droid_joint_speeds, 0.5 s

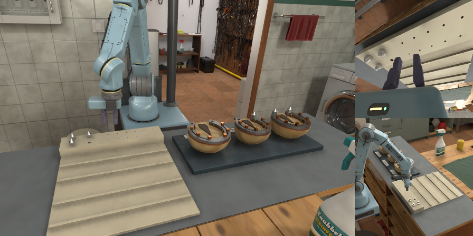R joints 17 12 -11 128 -9 47 -31, 379 -164 103, 0 -1 -100, 20 98 -1, 26. Torso joints 437. Base. Camera 1159 -196 486, -85 30 -44, 31 95 3

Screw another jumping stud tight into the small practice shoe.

[0.38, 0.16, 0.00, -0.13, 0.07, -0.02, -0.78, 0.64, 0.000, 0.000, 0.000, 0.000]
